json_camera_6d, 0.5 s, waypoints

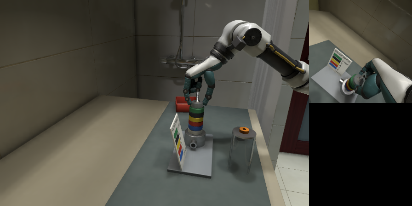R 130 -6 688, 0 97 25, -99 -3 10, 17, tips 14 25 124, 15 69 125, 7 44 68, -10 40 60, -21 40 54. Base. Camera 410, -1 -93 -37
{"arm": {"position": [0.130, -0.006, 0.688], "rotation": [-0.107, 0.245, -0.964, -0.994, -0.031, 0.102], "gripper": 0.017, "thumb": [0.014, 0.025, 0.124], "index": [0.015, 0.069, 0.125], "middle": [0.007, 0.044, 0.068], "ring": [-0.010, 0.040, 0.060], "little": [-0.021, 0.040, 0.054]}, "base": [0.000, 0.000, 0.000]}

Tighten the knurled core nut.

{"arm": {"position": [0.130, -0.006, 0.688], "rotation": [-0.927, 0.028, -0.374, -0.361, -0.340, 0.869], "gripper": 0.002, "thumb": [0.016, 0.036, 0.121], "index": [0.016, 0.059, 0.123], "middle": [0.007, 0.044, 0.063], "ring": [-0.010, 0.041, 0.057], "little": [-0.021, 0.041, 0.051]}, "base": [0.000, 0.000, 0.000]}
